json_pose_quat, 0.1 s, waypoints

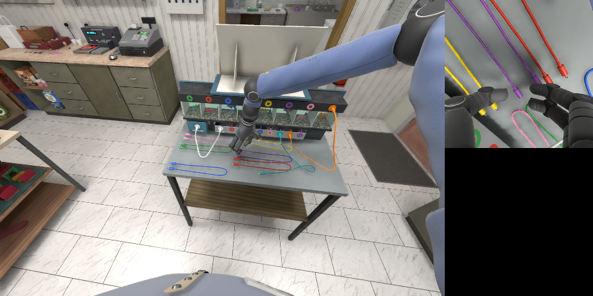R 771 -16 37, 4 7 -100, -77 64 2, 35, tips 0 -30 159, 15 28 160, -15 28 160. Base. Camera 137 6 706, 68 9 -73, 13 -99 0
{"arm": {"position": [0.771, -0.016, 0.037], "rotation": [0.033, -0.423, 0.905, 0.026], "gripper": 0.035, "thumb": [0.000, -0.030, 0.159], "index": [0.015, 0.028, 0.160], "middle": [-0.015, 0.028, 0.160]}, "base": [0.000, 0.000, 0.000]}

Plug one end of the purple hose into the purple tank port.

{"arm": {"position": [0.780, -0.027, 0.034], "rotation": [0.042, -0.634, 0.771, 0.033], "gripper": 0.034, "thumb": [0.000, -0.029, 0.159], "index": [0.015, 0.027, 0.160]}, "base": [0.000, 0.000, 0.001]}
